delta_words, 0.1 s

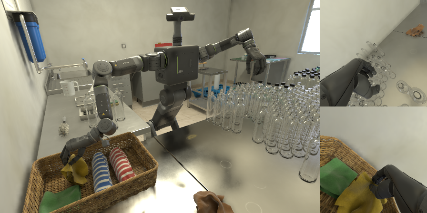R -418 496 597, -44 88 -16, -78 -47 -43, 0, tips 18 45 122, 21 60 126, 4 56 126, -12 51 122, -27 53 109. L 520 211 979, 0 100 0, -33 0 94, 31, tips 15 -24 124, 21 -70 125, 4 -70 125, -12 -71 121, -27 -72 110. Base. Camera 604, -2 38 93, 100 4 0

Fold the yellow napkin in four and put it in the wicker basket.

R left 6 down 2 near 3t501522489i499481492m500492495r500499500l500500500 L right 0 open 1t500500500i500501500r500500500l500500500 B500500500
